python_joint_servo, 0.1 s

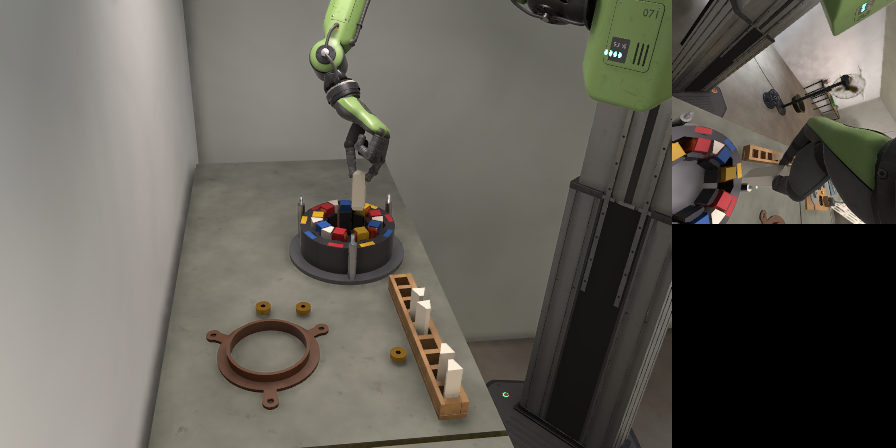R joints -49 119 101 42 14, 419 -320 213, 42 18 -89, -39 92 0, 7, tips 15 31 124, 16 61 125, 7 45 63, -10 44 56. Torso joints 838. Base. Camera 1192 423 725, -60 -63 -50, -73 68 2
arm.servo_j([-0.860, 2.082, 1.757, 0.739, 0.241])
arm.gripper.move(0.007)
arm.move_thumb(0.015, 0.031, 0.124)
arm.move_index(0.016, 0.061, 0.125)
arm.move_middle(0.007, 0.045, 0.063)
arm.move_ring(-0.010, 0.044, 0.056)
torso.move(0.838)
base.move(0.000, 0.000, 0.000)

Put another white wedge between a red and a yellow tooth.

arm.servo_j([-0.858, 2.087, 1.761, 0.735, 0.246])
arm.gripper.move(0.000)
arm.move_thumb(0.020, 0.070, 0.103)
arm.move_index(0.023, 0.022, 0.102)
base.move(0.000, 0.000, -0.019)
